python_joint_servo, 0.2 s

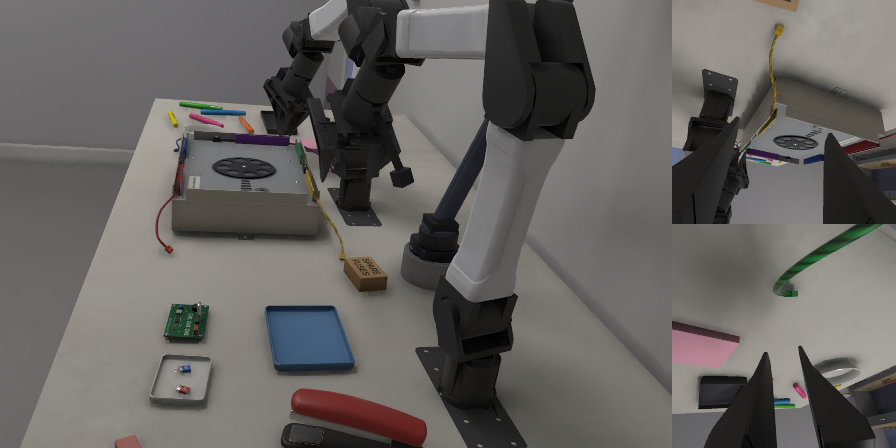R joints -75 -7 126 33 80 -16, 159 -593 64, 29 -40 -87, 83 55 3, 26. L joints 74 -6 107 45 87 -5, 150 -35 158, 11 -57 -82, 98 18 1, 75. Camera 403 918 489, -23 -89 -39, -97 20 10
right.servo_j([-1.309, -0.115, 2.198, 0.572, 1.388, -0.271])
right.gripper.move(0.026)
left.servo_j([1.295, -0.113, 1.861, 0.781, 1.520, -0.087])
left.gripper.move(0.075)

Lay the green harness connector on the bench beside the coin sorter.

right.servo_j([-1.311, -0.178, 2.059, 0.755, 1.384, -0.275])
right.gripper.move(0.064)
left.gripper.move(0.074)
